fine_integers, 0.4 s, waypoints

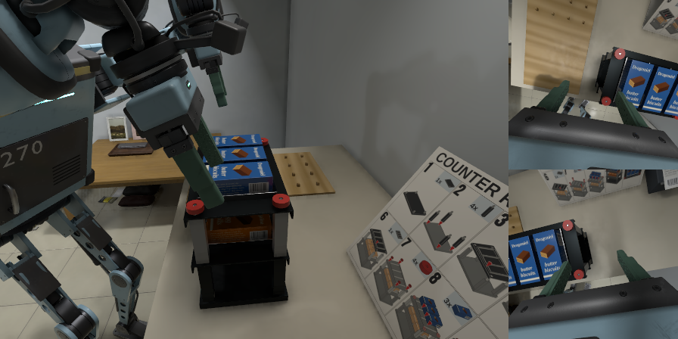R 672 -153 1142, 31 16 -94, 43 -90 -1, 85. L 529 171 1154, 18 9 -98, 43 -90 0, 85. Base. Camera 821 -407 1307, -30 82 -48, 94 34 -2
67154,-15317,114239,-29360,-6682,-5286,8459,52861,17140,115360,-30037,-6787,-3041,8477,0,0,0

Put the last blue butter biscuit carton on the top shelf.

66624,-18989,116465,-29436,-6605,-5288,8459,50932,18266,116057,-30071,-6696,-2977,8477,-35,22,4
